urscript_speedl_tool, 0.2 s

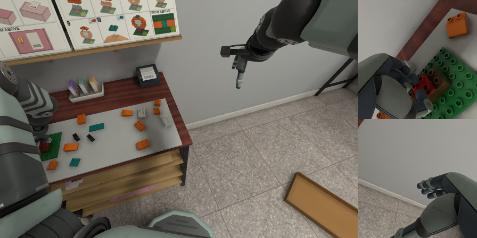R 183 295 401, 0 100 0, 14 0 99, 81, tips 13 -10 103, 18 89 104, 3 90 105, -11 90 102. L -565 561 300, -2 100 0, 95 2 31, 6, tips 15 -27 87, 15 -54 91, 5 -37 61, -8 -34 54. Base. Camera 1399, 0 79 61, 100 0 0

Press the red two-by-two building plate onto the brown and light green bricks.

speedl(in_tool([-0.004, -0.001, 0.000, 0.00, 0.01, 0.00]), a=5) # right
rq_move(0) # right
set_thumb([0.000, 0.000, 0.000]) # right
set_index([0.000, 0.000, 0.000]) # right
set_middle([0.000, 0.000, 0.000]) # right
set_ring([0.000, 0.000, 0.000]) # right
speedl(in_tool([-0.001, 0.002, 0.012, 0.00, 0.00, 0.00]), a=5) # left
rq_move(236) # left
set_thumb([0.000, 0.000, 0.000]) # left
set_index([0.000, 0.000, 0.000]) # left
set_middle([0.000, -0.001, -0.007]) # left
set_ring([0.001, -0.005, -0.003]) # left
set_base([0.000, 0.000, 0.00])
